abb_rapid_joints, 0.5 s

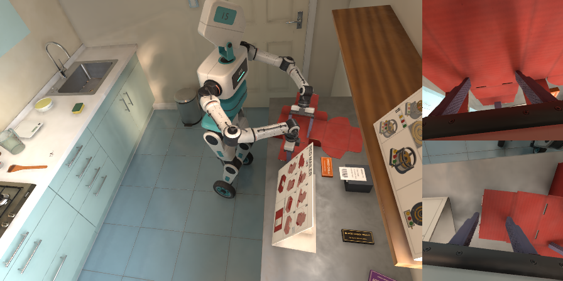R joints 80 41 -88 82 87 -82 37, 530 -232 27, 0 7 -100, -7 100 7, 64. L joints 65 20 -74 78 85 -63 -36, 518 -47 19, 3 -56 -83, 100 6 0, 108. Torso joints 388. Base. Camera 764 -1188 1279, -43 53 -73, 87 47 -17
T_ROB_R: MoveAbsJ [80.4,41.3,-87.8,81.9,86.7,-82.3,36.6], vmax, fine, tool0;
T_ROB_R: g_MoveTo 64.5;
T_ROB_L: MoveAbsJ [65.0,20.2,-73.8,78.5,85.2,-63.3,-36.5], vmax, fine, tool0;
T_ROB_L: g_MoveTo 108.0;
Set_torso [388.1];
Set_base [0.0,0.0,0.0];

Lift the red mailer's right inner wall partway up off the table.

T_ROB_R: MoveAbsJ [79.0,39.7,-87.9,80.7,85.9,-81.3,37.0], vmax, fine, tool0;
T_ROB_L: MoveAbsJ [64.1,19.6,-74.8,77.2,84.2,-62.6,-36.6], vmax, fine, tool0;
Set_torso [387.1];
Set_base [0.0,0.1,0.0];
